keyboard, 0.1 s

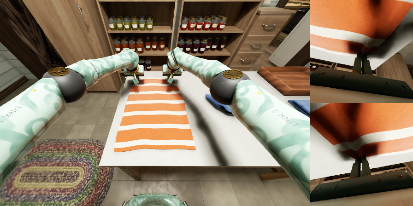R 100 408 584, 0 88 48, -100 0 0, 7. L -118 408 580, 1 87 49, -100 2 0, 4. Base. Head 0 49. Camera 426, 0 75 66, 100 0 0

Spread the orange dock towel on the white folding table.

L> x4
